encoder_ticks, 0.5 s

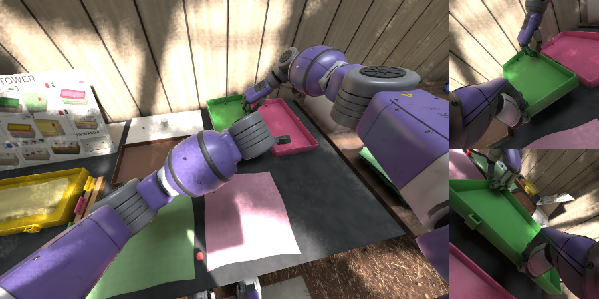R joints 110 29 -95 32 133 -72 -105, 661 -235 84, 22 1 -97, -5 100 -1, 0, tips 15 40 124, 20 51 125, 4 52 126, -13 52 122. L joints 76 -1 -67 104 9 -110 72, 455 -115 86, 0 0 -100, -100 -5 0, 0, tips 15 -39 124, 23 -51 124, 4 -52 124, -12 -52 122. Torso joints 407. Base. Camera 169 -16 481, 61 -13 -78, -21 -98 0
3303,2382,965,2407,3565,1228,849,0,15,40,124,20,51,125,4,52,126,-13,52,122,2907,2033,1285,3227,2149,794,2867,0,15,-39,124,23,-51,124,4,-52,124,-12,-52,122,407,0,0,2048

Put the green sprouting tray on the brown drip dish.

3336,2526,918,2762,3500,1451,1112,0,20,72,107,19,34,116,5,42,120,-12,47,119,2927,2197,1292,3378,2254,844,2797,1,20,-72,107,20,-35,116,5,-43,120,-11,-43,118,408,0,0,2048
